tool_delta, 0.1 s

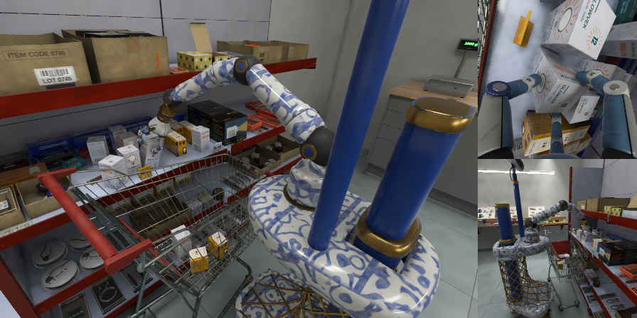R -357 510 965, -46 88 10, -54 -37 76, 66, tips 0 -37 145, 38 20 146, -38 20 146. Base. Camera 1413, 2 50 86, 100 -5 0

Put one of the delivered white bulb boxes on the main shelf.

R500500501500500500498t500499500i501500500m499500500 B500500500
